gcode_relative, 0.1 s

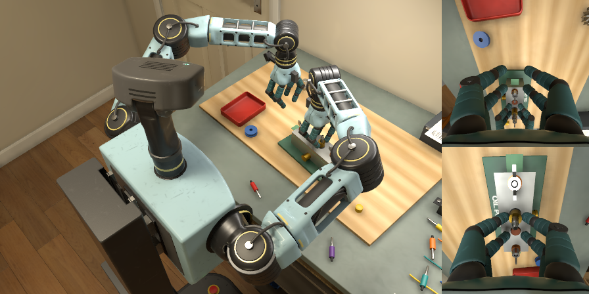R 524 -4 97, 0 0 -100, -100 9 0, 18, tips 19 -17 131, 19 18 131, -19 17 131, -19 -17 131. L 537 147 148, 0 0 -100, 100 -9 0, 27, tips 18 21 131, 19 -21 131, -19 -21 131, -19 21 131. Base. Camera -168 -531 1033, 37 56 -75, 77 -63 -9

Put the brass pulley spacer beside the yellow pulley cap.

T1 G91 G1 X0.0 Y0.0 Z0.0 A0.0 B0.0 C0.0 S16.6
T1 M100 (thumb) 0.0 -3.8 0.1
T1 M100 (index) 0.0 2.0 0.1
T1 M100 (middle) 0.0 -1.2 0.0
T1 M100 (ring) 0.0 1.3 0.0
T2 G91 G1 X0.0 Y0.0 Z0.0 A0.0 B0.0 C0.0 S26.9
